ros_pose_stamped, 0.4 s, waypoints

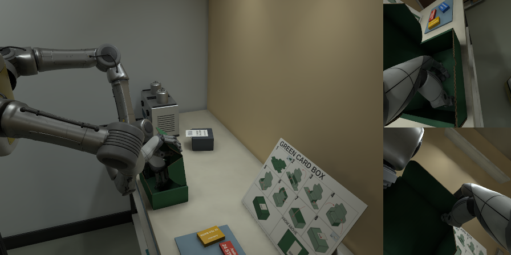R 663 -84 1040, 89 4 -45, 44 19 88, 3, tips 17 41 134, 25 61 136, 7 59 135, -12 56 132. L 581 18 845, -11 18 -98, -48 85 21, 52, tips 13 -17 134, 25 -85 135, 6 -85 135, -12 -85 132. Base. Camera 376 -1119 1651, 29 85 -43, 95 -32 -1
right_pose: {position: {x: 0.6631, y: -0.0836, z: 1.0403}, orientation: {x: 0.534, y: 0.664, z: 0.346, w: 0.393}}
right_gripper: {position: 0.0033}
right_thumb: {thumb_x: 0.0170, thumb_y: 0.0408, thumb_z: 0.1338}
right_index: {index_x: 0.0248, index_y: 0.0614, index_z: 0.1362}
right_middle: {middle_x: 0.0066, middle_y: 0.0591, middle_z: 0.1346}
right_ring: {ring_x: -0.0118, ring_y: 0.0563, ring_z: 0.1317}
left_pose: {position: {x: 0.5809, y: 0.0182, z: 0.8453}, orientation: {x: 0.252, y: -0.962, z: -0.100, w: 0.031}}
left_gripper: {position: 0.0518}
left_thumb: {thumb_x: 0.0130, thumb_y: -0.0167, thumb_z: 0.1341}
left_index: {index_x: 0.0251, index_y: -0.0850, index_z: 0.1353}
left_middle: {middle_x: 0.0064, middle_y: -0.0845, middle_z: 0.1353}
left_ring: {ring_x: -0.0116, ring_y: -0.0853, ring_z: 0.1316}
base: {forward: 0.0000, left: 0.0000, turn_left: 0.000}

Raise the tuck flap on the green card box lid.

right_pose: {position: {x: 0.6583, y: -0.0851, z: 1.0249}, orientation: {x: 0.548, y: 0.678, z: 0.324, w: 0.367}}
right_gripper: {position: 0.0353}
right_thumb: {thumb_x: 0.0143, thumb_y: 0.0251, thumb_z: 0.1337}
right_index: {index_x: 0.0242, index_y: 0.0811, index_z: 0.1336}
right_middle: {middle_x: 0.0066, middle_y: 0.0764, middle_z: 0.1345}
right_ring: {ring_x: -0.0109, ring_y: 0.0805, ring_z: 0.1303}
left_pose: {position: {x: 0.5779, y: 0.0215, z: 0.8320}, orientation: {x: 0.254, y: -0.959, z: -0.119, w: 0.033}}
left_gripper: {position: 0.0616}
left_thumb: {thumb_x: 0.0133, thumb_y: -0.0168, thumb_z: 0.1341}
left_index: {index_x: 0.0258, index_y: -0.1040, index_z: 0.1358}
left_middle: {middle_x: 0.0064, middle_y: -0.0846, middle_z: 0.1354}
left_ring: {ring_x: -0.0116, ring_y: -0.0855, ring_z: 0.1316}
base: {forward: 0.0000, left: 0.0000, turn_left: -0.001}
